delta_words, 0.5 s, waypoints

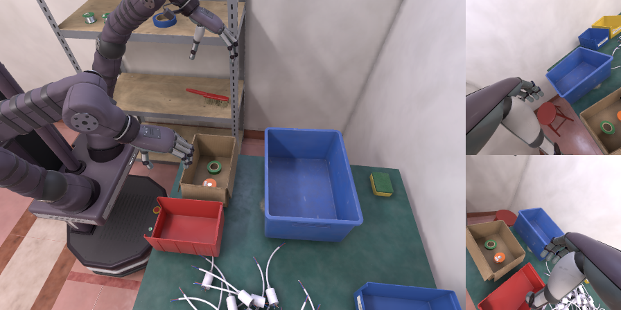R -192 559 433, 0 100 -1, 96 0 26, 76, tips 15 -1 140, 21 89 141, 4 90 141, -12 89 136, -27 92 121. L -79 466 789, 0 100 0, -99 0 14, 114, tips 15 24 137, 21 -109 141, 4 -109 140, -13 -110 136, -28 -111 118. Camera 933, -2 78 63, 100 2 0

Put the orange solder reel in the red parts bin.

R right 66 down 121 away 115 tipaway 1 ccw 35 open 3t500496499i500500500m500499500r500499500l500500500 L right 0 tipaway 0
